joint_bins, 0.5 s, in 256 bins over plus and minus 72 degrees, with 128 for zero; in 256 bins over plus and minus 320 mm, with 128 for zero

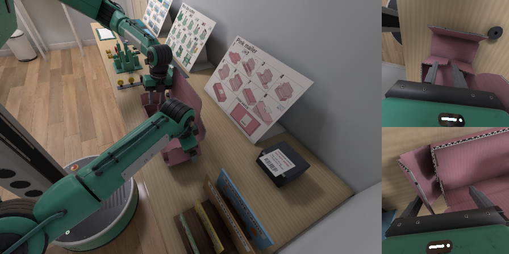R joints 19 38 -34 99 43 -76 28, 564 -261 52, 24 18 -95, -10 98 16, 110. L joints 52 16 -80 86 63 -89 -16, 499 -1 63, -16 -1 -99, 98 10 -16, 35. Torso joints 825. Base. Camera 421 -621 569, 26 63 -74, 94 -32 5

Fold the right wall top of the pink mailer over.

105 131 147 139 145 171 126 254 128 128 128 128 128 128 128 84 128 128 128 128
